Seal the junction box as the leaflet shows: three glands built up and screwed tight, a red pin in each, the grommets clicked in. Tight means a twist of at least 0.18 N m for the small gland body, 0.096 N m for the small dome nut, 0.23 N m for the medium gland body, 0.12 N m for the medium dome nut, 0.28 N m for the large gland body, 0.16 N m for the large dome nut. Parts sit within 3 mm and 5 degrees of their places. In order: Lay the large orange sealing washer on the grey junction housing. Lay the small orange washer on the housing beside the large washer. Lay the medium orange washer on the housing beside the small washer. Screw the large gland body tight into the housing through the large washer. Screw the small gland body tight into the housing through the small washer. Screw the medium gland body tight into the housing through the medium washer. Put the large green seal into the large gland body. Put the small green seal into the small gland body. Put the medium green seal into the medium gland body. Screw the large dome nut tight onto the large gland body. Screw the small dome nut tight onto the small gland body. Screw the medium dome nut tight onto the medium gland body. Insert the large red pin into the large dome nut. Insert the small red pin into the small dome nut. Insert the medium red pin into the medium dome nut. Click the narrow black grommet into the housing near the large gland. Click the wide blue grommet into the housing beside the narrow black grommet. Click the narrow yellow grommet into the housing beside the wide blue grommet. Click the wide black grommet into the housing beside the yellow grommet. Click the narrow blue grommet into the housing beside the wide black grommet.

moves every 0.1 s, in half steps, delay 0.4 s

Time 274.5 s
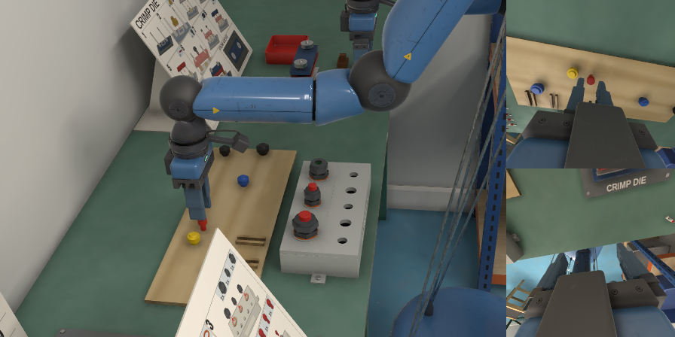C534 R542686615500600500521500598094e618652618 L457707523500600500521500598026e536642516

hold
L502512500
L502522500
L500520500
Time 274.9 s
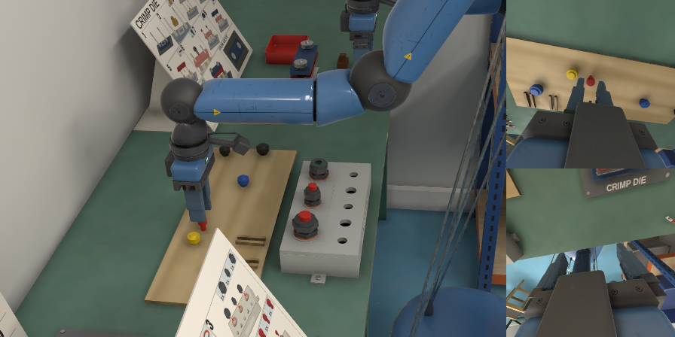C534 R541686615500600500521500598094e618652618 L457707523500600500521500598026e536642516

L500514500
L500508500
hold
hold
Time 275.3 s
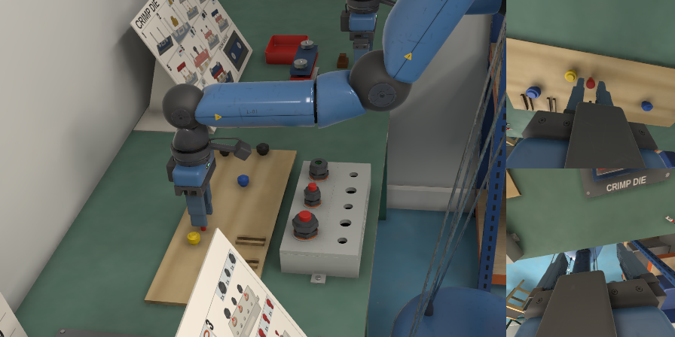C534 R542686615500600500521500598094e618652618 L457711523500600500521500598026e536642516

hold
L500498500500500500475
hold
hold
hold
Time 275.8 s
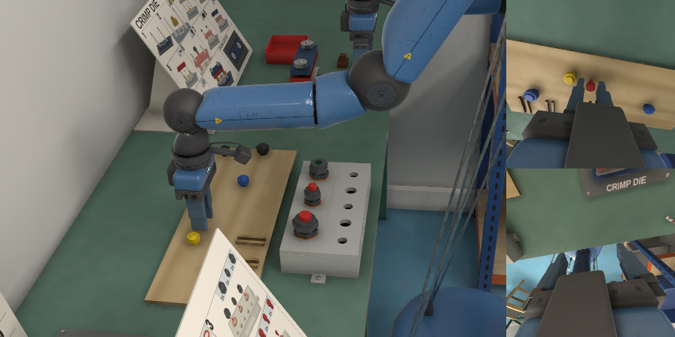C534 R542686615500600500521500598094e618652618 L457712523500600500521500598026e536642516

hold
hold
hold
hold
L500488500
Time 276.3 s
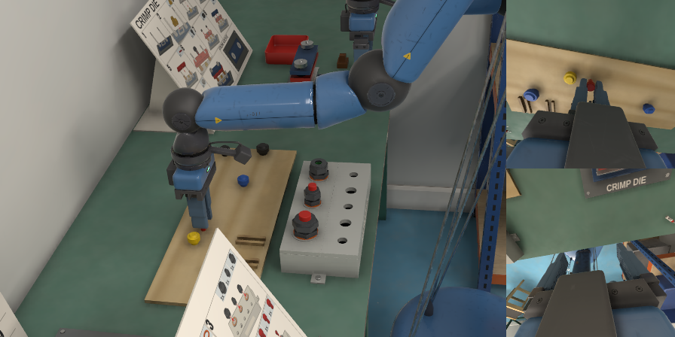C534 R542686615500600500521500598094e618652618 L457712523500600500521500598016e536642516

L500474500
L502456502
L506440503
L536436514
L572442528
L597460539
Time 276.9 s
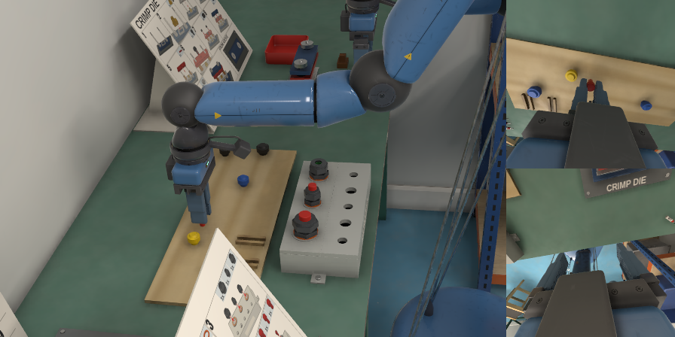C534 R541686615500600500521500598094e618652618 L457706523500600500521500598016e537642516

L612478543
L616486544
L616488546
L614490545
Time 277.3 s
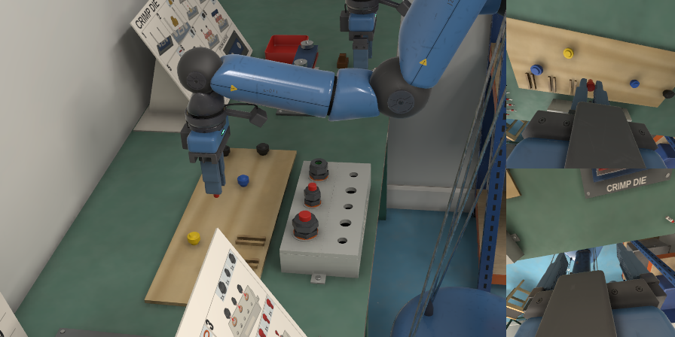C534 R541686615500600500521500598094e618652618 L471694529499600500521500598016e549648517

L608492541
L587496534
L563502525
L540508515
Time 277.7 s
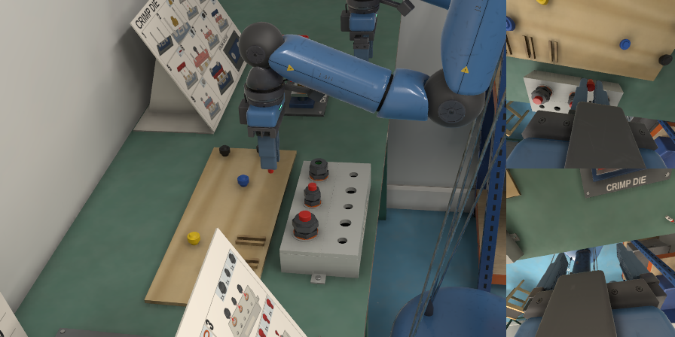C534 R542686616500600500521500598094e618652618 L496690539499600500521500598016e570652515

L523510509
L511508505
L502506502
L500504500
